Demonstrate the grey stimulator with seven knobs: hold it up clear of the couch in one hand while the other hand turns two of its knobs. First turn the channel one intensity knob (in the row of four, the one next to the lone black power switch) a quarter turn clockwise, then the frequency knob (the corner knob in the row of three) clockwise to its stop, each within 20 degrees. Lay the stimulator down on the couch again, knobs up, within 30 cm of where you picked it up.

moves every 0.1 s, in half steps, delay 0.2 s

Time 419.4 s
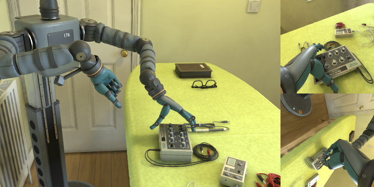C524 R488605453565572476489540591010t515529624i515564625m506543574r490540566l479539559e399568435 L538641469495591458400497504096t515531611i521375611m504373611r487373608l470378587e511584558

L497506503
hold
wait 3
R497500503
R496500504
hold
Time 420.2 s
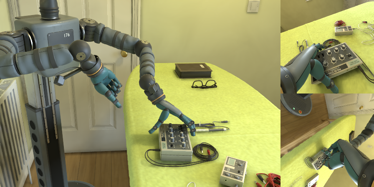C524 R488605453565572476489540591010t515529624i515564625m506543574r490540566l479539559e399568435 L538645469495590458400497504096t516533610i521374610m504373612r487373608l470378587e510586557

hold
hold
L497500500t500494504i500505504m500505504r500506505l501503503
L496500499501502499500
Li500505504m500505504r500506505l501503503
Li500505504m500505504r500507504
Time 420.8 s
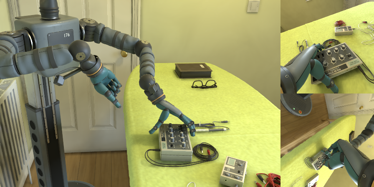C524 R488605454565572476489540591010t515529624i515564625m506543574r490540566l479539559e399568435 L538645469496591458400497504096t515530612i521377613m504376614r487376611l471379589e510586557

Li500505504m500505504r500507504l499498498
Lt499499501i500506504m500506504r500506504
Lt499498502i500506504m500506504r500499500
Lt500496502i500503501m500506503r500499499l500499499
Lt500495502i500501500m500506503l500499499
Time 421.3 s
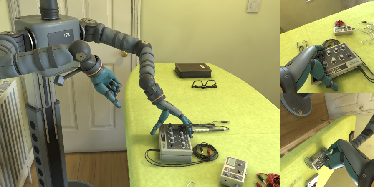C524 R488605454565572476489540591010t515529624i515564625m506543574r490540566l479539559e399568435 L538645469496591458400498505096t515526615i521384619m504385620r488383617l470379588e510586557

Lt500496502m500501500l500499499
Lt500497502
Lt500498502
Lt500498501
Lt500498501
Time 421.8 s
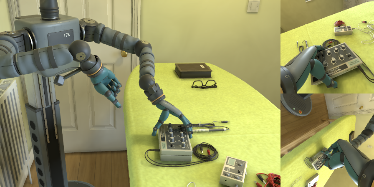C524 R488605454565572476489540591010t515529624i515564625m506543574r490540566l479539559e399568435 L538645469496591458400498505096t515520618i521385619m504386622r487382615l470377586e510586557

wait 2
Lt500501500l500501501
Lt500496501i500505502m500504501r500501501
Lt501482504i500512504m500508501r500503501
Lt501467505i499519506m500512502r500505502
Lt502466504i499519505m500512502r500505502
Li499519505
Lt501470502m500512502r500503501
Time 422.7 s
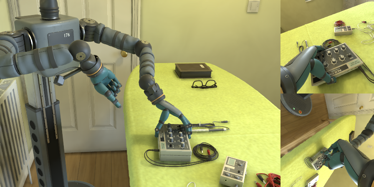C524 R488605454565572476489540591010t515529624i515564625m506543574r490540566l479539559e399568435 L538645468496591458400498505096t515508622i521390620m504390622r488386617l470378587e510586557

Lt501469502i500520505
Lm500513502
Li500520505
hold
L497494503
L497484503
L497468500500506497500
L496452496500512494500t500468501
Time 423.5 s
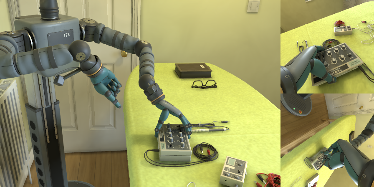C524 R488605454565572476489540591010t515529624i515564625m506543574r490540566l479539559e399568435 L537644469496591459400498505096t516508623i521390621m504391623r488389618l470378587e510586557

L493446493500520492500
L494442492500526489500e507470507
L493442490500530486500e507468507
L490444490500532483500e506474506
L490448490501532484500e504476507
